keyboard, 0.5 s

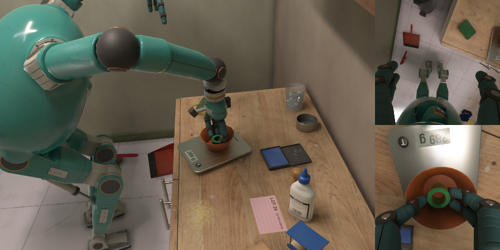R 18 686 855, 0 100 -1, -35 1 94, 37, tips 0 -26 145, 12 28 146, -12 27 147. L -147 395 1205, 0 100 0, 32 0 -95, 126, tips 0 75 145, 12 -74 147, -12 -74 147. Camera 738, -7 59 80, 99 11 0

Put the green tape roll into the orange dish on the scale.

R> a1 r72 s6 z3 thumb 0 -1 0 index 0 -5 0 middle 0 -3 0
